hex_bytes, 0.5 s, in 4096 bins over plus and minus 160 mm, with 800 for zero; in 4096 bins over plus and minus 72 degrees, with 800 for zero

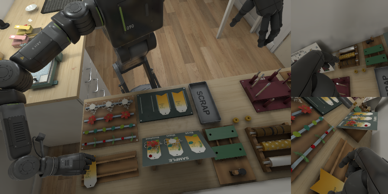R -322 676 87, 1 100 1, 98 -1 21, 37, tips 15 11 124, 15 82 125, 6 44 74, -10 40 66, -22 39 59. L 293 346 421, 0 100 0, -49 0 87, 96, tips 15 12 123, 21 -106 124, 4 -106 125, -13 -107 122, -28 -104 102. Base. Camera 747, -8 86 50, 100 9 0

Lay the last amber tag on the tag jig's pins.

6B97CF9388027F87F89E48008008008008008008008008008008008008008008007FD7FB802800800800000800800800800800800800800800800800800800800800800800800
